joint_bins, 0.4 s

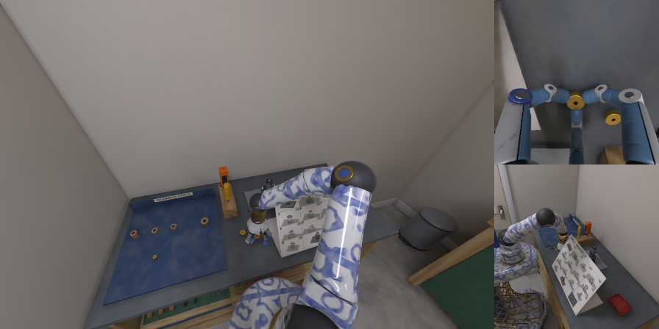R joints -139 -50 -123 126 -67 45 -4, 424 40 4, 0 0 -100, 39 92 0, 21, tips 0 -20 132, 15 8 132, -15 9 132. Torso joints 576. Base. Camera 26 139 754, 78 -11 -61, -13 -99 0

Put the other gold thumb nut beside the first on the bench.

128 128 127 128 127 127 129 49 128 122 130 134 131 130 122 132 130 128 128 128 128
